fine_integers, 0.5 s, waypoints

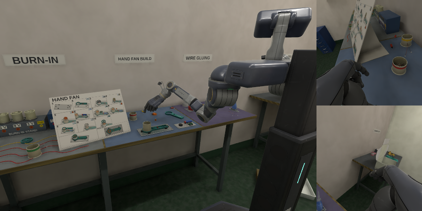R 355 -492 333, 50 -14 -85, 26 -91 31, 96, tips 15 -12 123, 21 106 124, 4 106 125, -13 107 122, -28 104 102. L 632 321 105, 41 8 -91, 19 -98 0, 51, tips 15 -2 124, 15 -92 125, 6 -44 74, -10 -40 66, -22 -39 59. Base. Camera -427 741 533, 86 -39 -32, -41 -91 1
35501,-49242,33274,27696,4949,7111,9600,1493,-1204,12306,2112,10564,12424,394,10632,12533,-1255,10667,12163,-2815,10435,10223,63248,32078,10453,-30145,-2810,-6549,5108,1506,-158,12446,1513,-9161,12547,645,-4369,7430,-976,-4008,6552,-2154,-3869,5949,0,0,0

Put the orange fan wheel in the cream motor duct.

35512,-49228,33273,27687,4950,7109,9600,1492,-1200,12307,2112,10562,12425,393,10631,12533,-1256,10666,12164,-2815,10434,10224,75315,24703,7669,-30601,6397,-6735,5088,1513,-168,12449,1518,-9161,12551,646,-4371,7441,-979,-4015,6574,-2098,-3884,5868,-5,0,-2
